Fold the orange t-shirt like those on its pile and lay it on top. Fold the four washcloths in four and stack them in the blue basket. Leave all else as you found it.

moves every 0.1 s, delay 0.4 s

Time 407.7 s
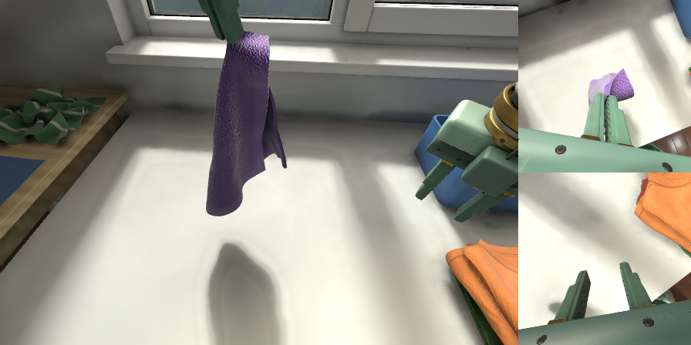C546 R561568301499599514576510436039e623518258 L494524323521591535578505438004e413493287 E506546

R496498505506483499500 L503503505500492500500
R495499505506482500500 L503503506500492500500
R495499506505482500500 L503503506500492500500
R494498507505482499500e501498498 L503503506501492500500
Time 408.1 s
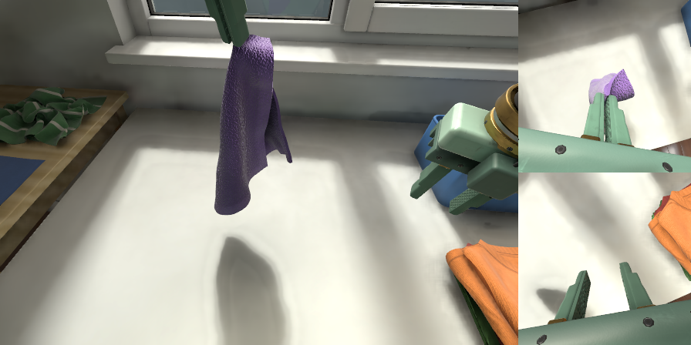C546 R559568303497598521590512458039e624518257 L495526326517591537585506447004e416492288 E506546

R494498507506482499497 L503503506501492500500
R493498507506482499500 L503503506500492500500
R494499507506482499500 L504504506500491499500
R494498508506481500500 L504504507500491499500
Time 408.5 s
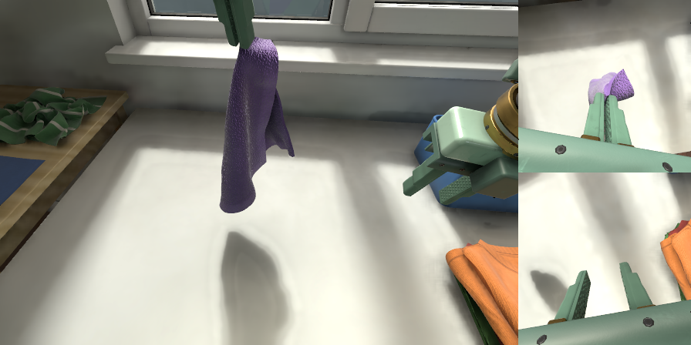C546 R557568306492596527598513483039e625519257 L496527329513591539590506458004e420491288 E506546

R493498508506481500500 L503503506500492500500
R493498509506482499500 L503503506500492500500
R492498509506483499500 L503503506501492500500
R492498510507484502500 L503503506501492500500
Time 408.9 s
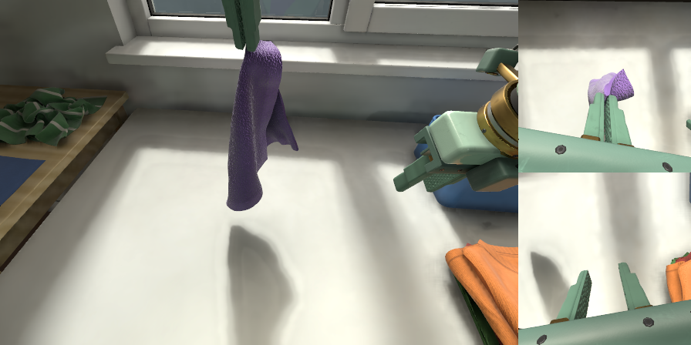C546 R555567309485594532599511512036e625519256 L498530332508591540595505470004e424489288 E506546

R491498510509486504500 L503503506500492500500
R490498512511488506500 L503503506500492500500
R488498515512490508500 L503503505500493500500
R487498518512491509500 L503503505500493500500
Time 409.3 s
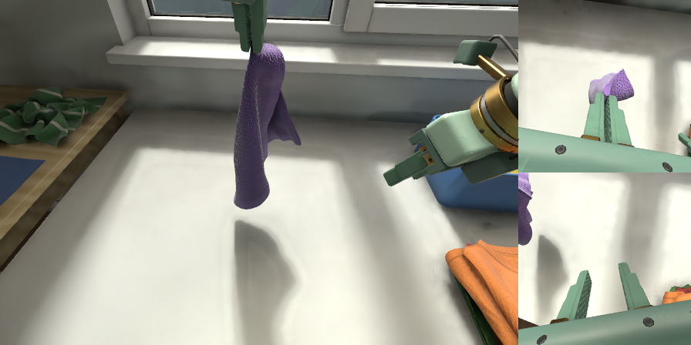C546 R551567313477591535592508538036e625521257 L500531335503591541598505481004e429489288 E506546

R486499519512491508500 L503503505500493500500
R485498521511491508500 L503503505501493500500
R484498521511491508500e498509506 L502503505501493500500
R483498521511491507500 L502502505500493500500
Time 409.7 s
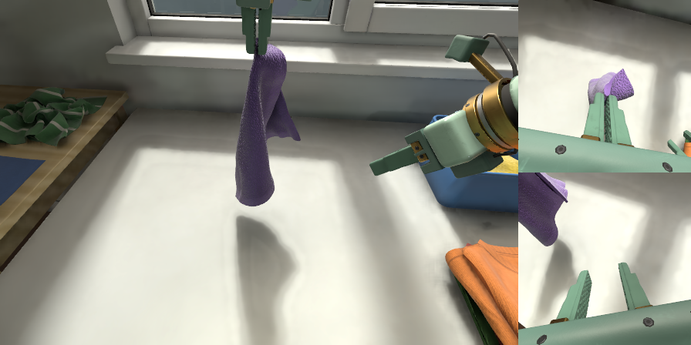C546 R546566321461580545582509557036e628527256 L501533338498591541600505494004e435488289 E506546

R484498521510492507500 L503502504500494500500
R485498521509492507500 L502501504500494500500
R485499520509493506500 L502502504500495500500
R485499520509493506500 L502502504500495500500
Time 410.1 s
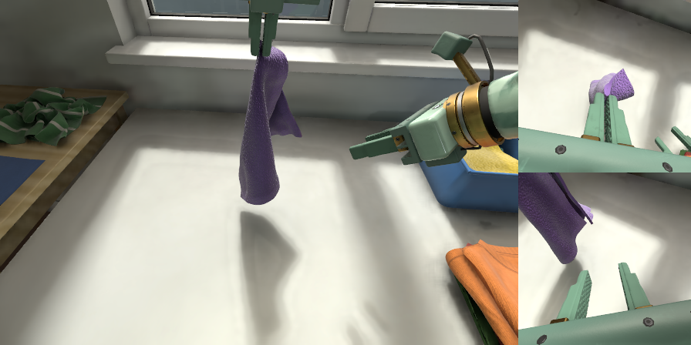C546 R540565328448569550574507567036e627530257 L502534340494591541600505503004e438488289 E506546

R486499518508494506500 L501502503500495500500
R488498516507495505500 L501502503500496500500
R490498513506495504500 L501501502501496500500
R494498508504497503500 L501500501
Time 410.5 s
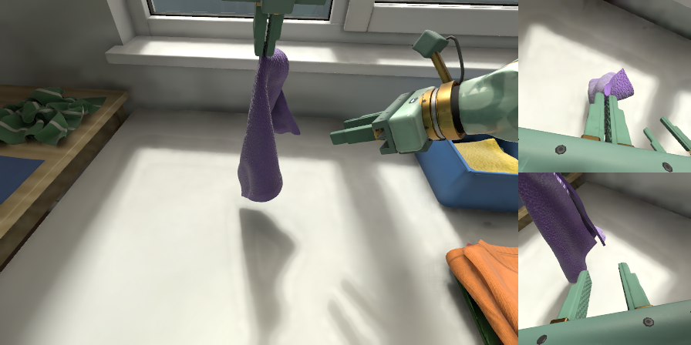C546 R533565339435556552564503577036e624536263 L503535342490591540599505512004e443488289 E506546

R498499503
hold
hold
hold
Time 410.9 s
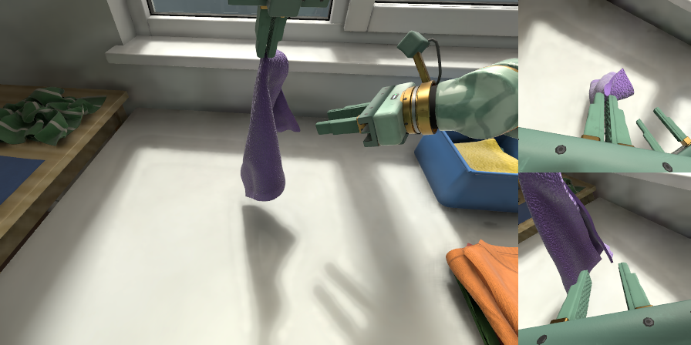C546 R529565344429548551558501581036e622539267 L504536343488591540598505518004e445489289 E506546

hold
hold
hold
hold
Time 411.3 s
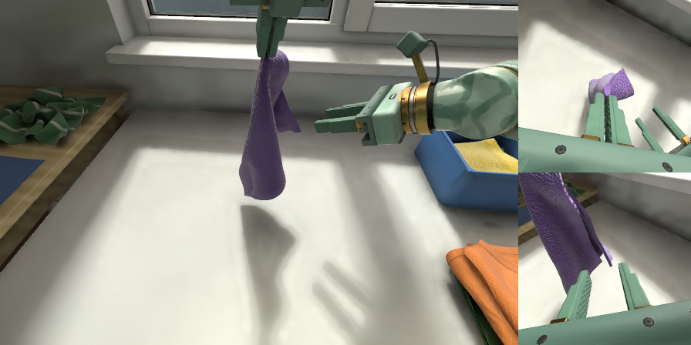C546 R529564345428547552558500581036e621540267 L504536344488591540598505518004e445489289 E506546

hold
hold
hold
hold
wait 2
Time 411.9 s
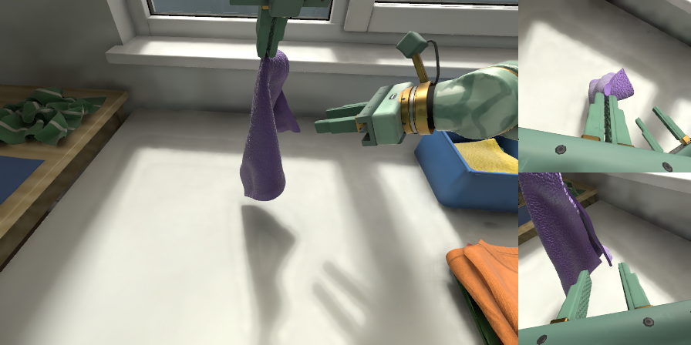C546 R529564345428547552558500581036e621540267 L504536344488591540598505517004e445489289 E506546

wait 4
R495503504
R489506509500500500497
R484509513
R482511515
R481512515
R482511514e483502516
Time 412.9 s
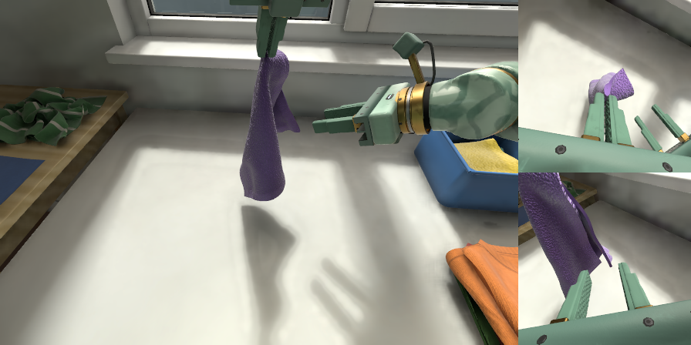C546 R528565346428547551558500581036e620540268 L504536344488591540598505517004e445489289 E506546

R483510512
R486508509
R492505505
hold
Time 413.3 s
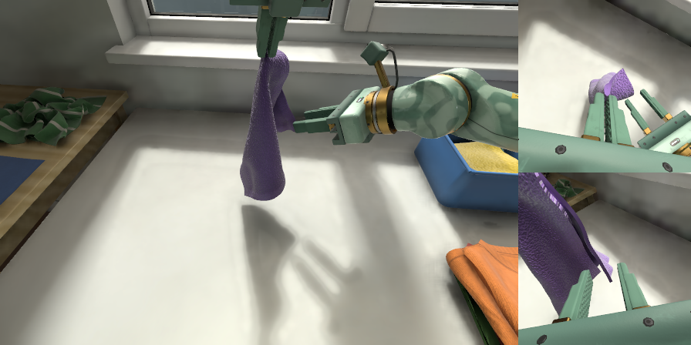C546 R520570352428547551558501581033e614543275 L504536344488591540598505517004e445488289 E506546

hold
R500499499501500500485
hold
hold
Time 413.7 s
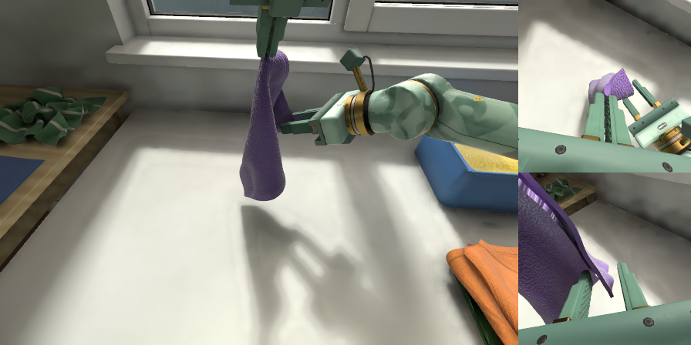C546 R515573356428547551558501581033e608544279 L504536344488591540598505517004e445488289 E506546

hold
R500499500500500500482
hold
hold
R499500499
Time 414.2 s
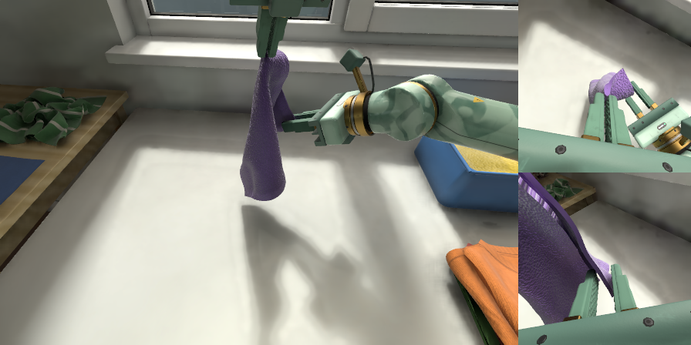C546 R515573356428547552558500581018e608544279 L504536344488591540598505517004e445489289 E506546

hold
hold
hold
hold
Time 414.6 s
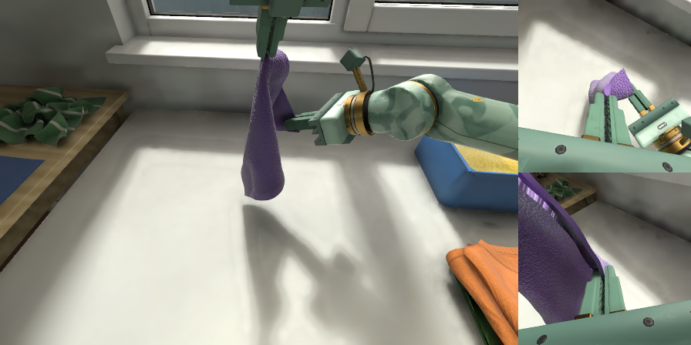C546 R515573356428547552558500581003e608544280 L504536344488591540598505517004e445489289 E506546

hold
hold
hold
hold
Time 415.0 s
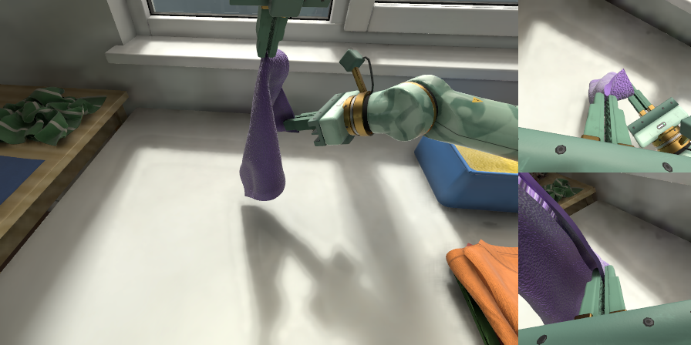C546 R515573356428547552558500581003e608544280 L504536344488591540598505517004e445489289 E506546

hold
hold
hold
R501499498500499499500 L500499499500503500500
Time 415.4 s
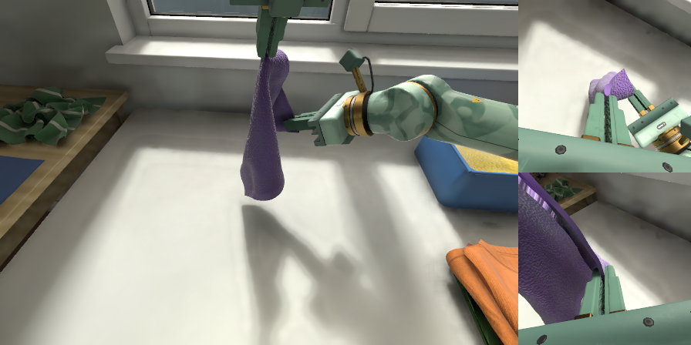C546 R515573356428547552558500581003e608544280 L504536344488591540598505517004e445489289 E506546

R502499497499498499500 L500499499500506500500
R503499496499497499500 L499500499500508500500
R503499495499497499500 L499500498501510500500
R504498494499497498500 L498499498501510500500
R504497494500497498500 L499499497501511500500
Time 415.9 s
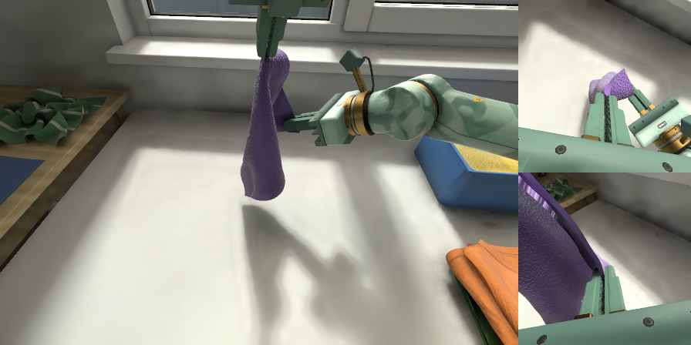C546 R515573355428547551558500582003e608544280 L504536344489591540599505515004e445489289 E506546

R504498493500497498500 L498499496501512500500
R504499492499496498500 L498499496501512500500
R503497491498496498500 L498500495501512500500
R504497490499496498500 L498500494501513500500
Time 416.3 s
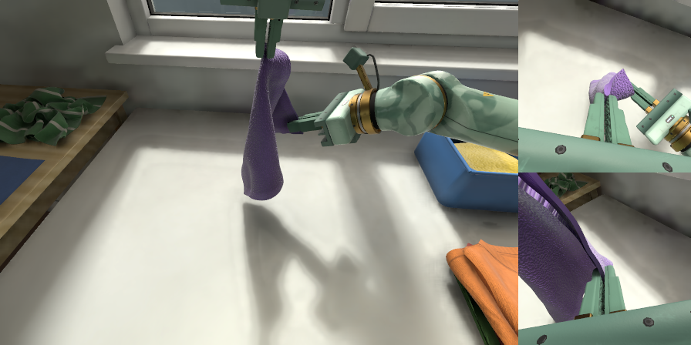C546 R517573354427549547554500584003e610543279 L503536343495591542600505501004e440490290 E506546

R504497489499496498500 L497499494501514500500
R504497488499496498500 L496499493501515500500
R504496487499495498500 L496500492501515501500
R504496487499495498500 L496500492501515501500
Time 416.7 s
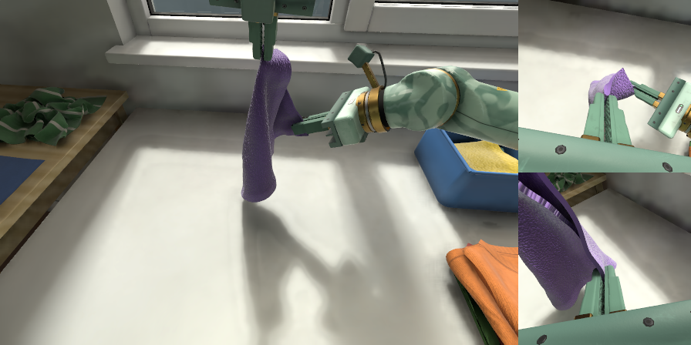C546 R518572350426552543550500587003e611543277 L503536341503590544598506482004e434492292 E506546

R503495486499495498500 L497499491501516500500
R503495485498495498500 L496500491501516500500
R503495484498495498500 L495500490501516500500
R503496484499495497500 L495500489501517500500
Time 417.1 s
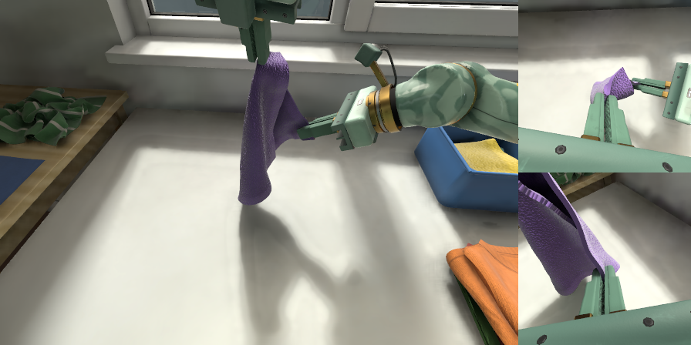C546 R521571345425555537544499590003e614542275 L501536339512589544592507461004e427494293 E506546

R502495482498495494500 L495499488501517498500
R502494480497495491500 L494500487500517496500
R503493478497495490500 L492501485500518495500
R503493477497494490500 L492503483500518495500
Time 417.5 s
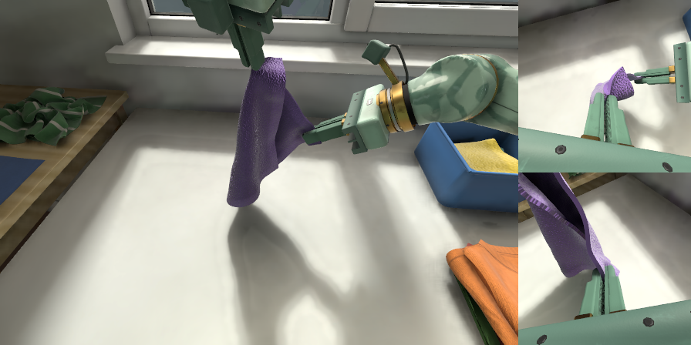C546 R522569339425558531538500592003e616540273 L500536335522588541580508441004e419499294 E506546

R502492475497494490500 L491504481500518495500
R502491474497494489500 L491504479500518495500
R502490473497495489500e498476497 L490503478500518495500
R502490473497495490500 L491503478500518495500
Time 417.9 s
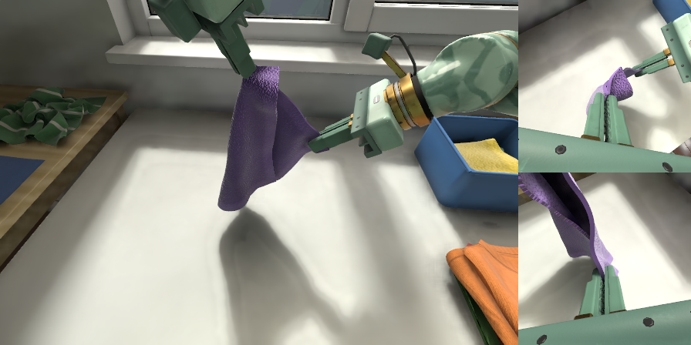C546 R523567331430568524532499595003e617535272 L497536329537586535562505422004e409506294 E506546

R502491474497495490500 L492504478500518495500
R501491476497494490500 L492505479500517495500
R500491477497495490500 L493504481500515495500
R500491478498496489500 L494503481500512495500
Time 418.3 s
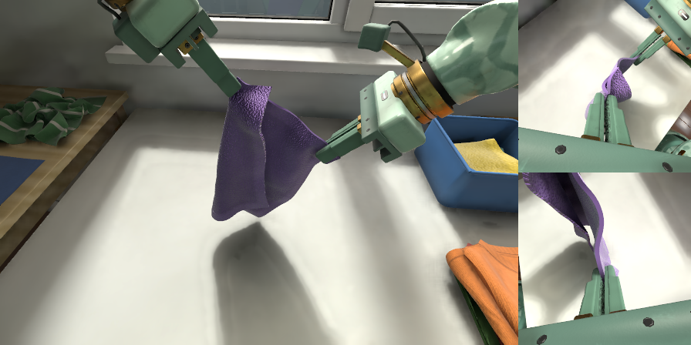C546 R524564320440579516524499597003e616527271 L493538321551583524540502408004e399515292 E506546

R501490479498497489500 L494503481500510495500
R500490480498498489500 L494503482500508494500
R500491480498499488500 L495503483500507494500
R499491481498498488500 L495503483499506495500
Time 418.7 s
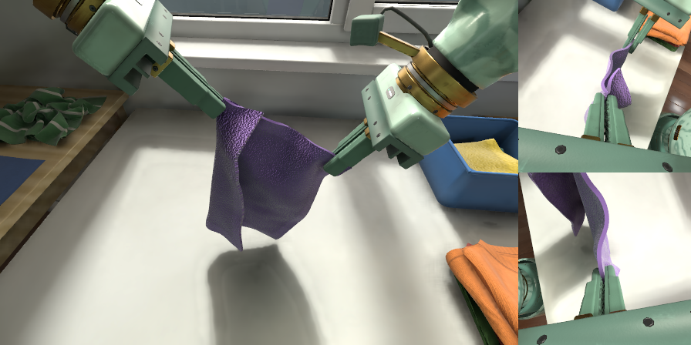C546 R524560310452587509517500598003e614519271 L489540312561578511518500402004e391523289 E506546

R500491482498498489500 L495503484499506496500
R500492483499498490500 L496503484500506495500
R499492484499499490500 L496503485500506495500
R498492485499499491500 L496503485500505496500
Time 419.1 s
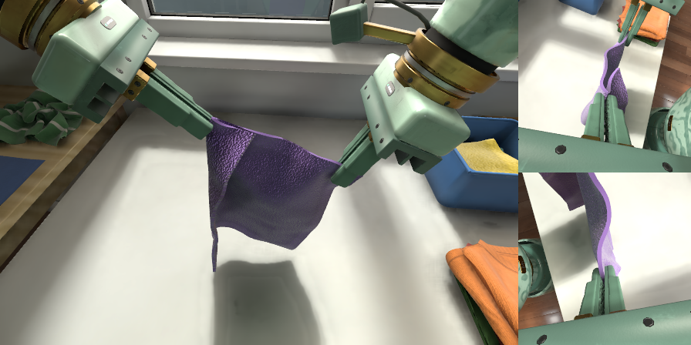C546 R524556301469595505514500599003e608509271 L487542304569572503505499400004e384530284 E506546

R499492486498499491500 L496502486500505496500
R500493487498498492500 L497502487500505496500
R499493488499498492500 L498502488500505496500
R498493489499499493500 L498502489500504497500
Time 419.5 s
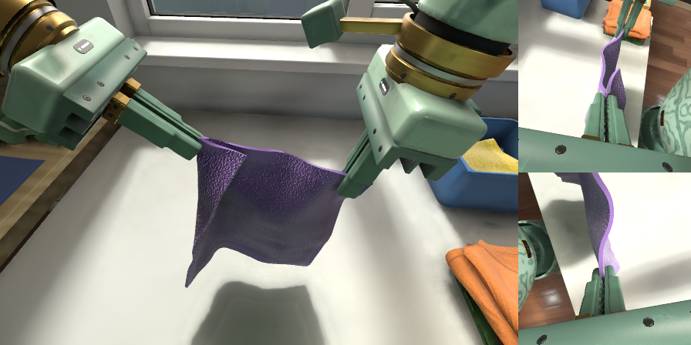C546 R524553295482598503513499599003e604503271 L485543298573568498498499400004e381533281 E506546

R499494490499499493500 L498502489500504497500
R499495491499499494500 L498502491500504497500
R500496494
R500498498 L500500498
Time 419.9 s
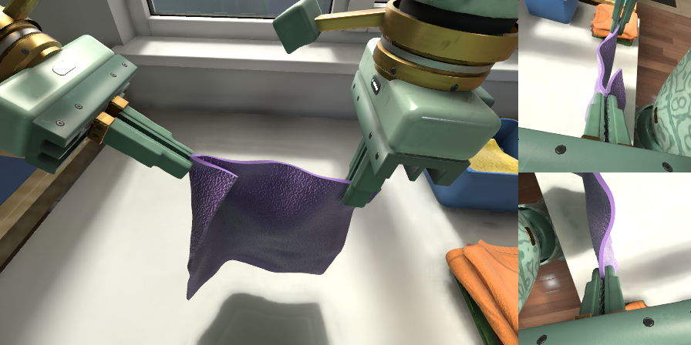C546 R524550289493600501511500599003e598497271 L484544293576564493491500400004e377536278 E506546

hold
hold
hold
hold
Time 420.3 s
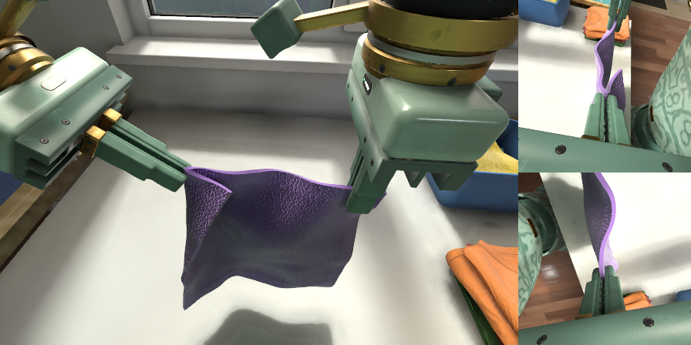C546 R523548286500600500510500599003e594493271 L483545291578562490487500401004e376538276 E506546

hold
hold
hold
hold
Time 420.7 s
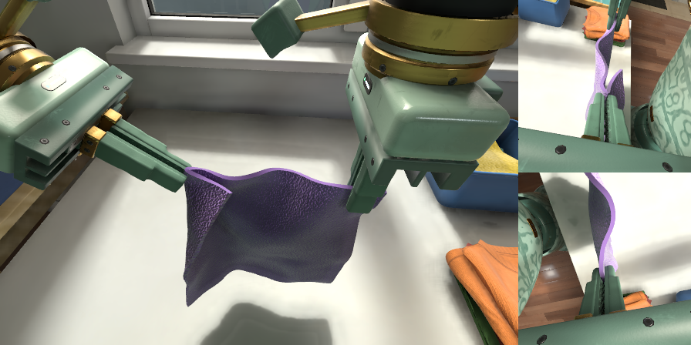C546 R523548287500600500510500599003e594493271 L483545290578562490487500401004e376538276 E506546

hold
hold
hold
hold
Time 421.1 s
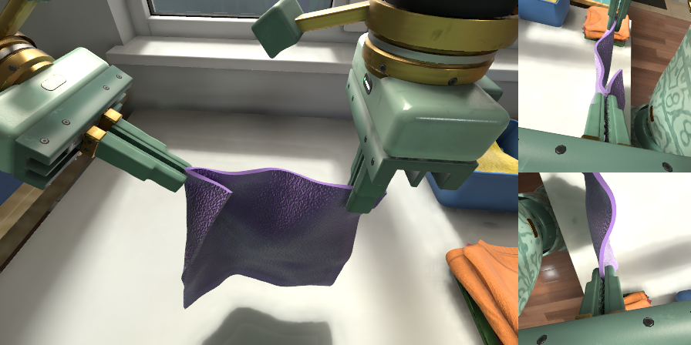C546 R523548287500600500510500599003e594493271 L483545290578562490487500401004e376538276 E506546

hold
hold
hold
hold
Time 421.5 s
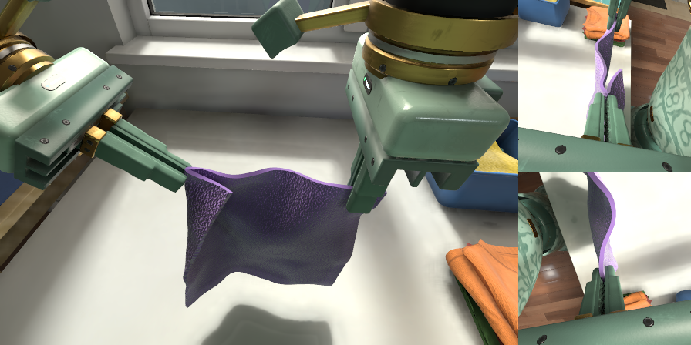C546 R523548287500600500510500599003e594493271 L483545290578562490487500401004e376538276 E506546

hold
hold
hold
hold
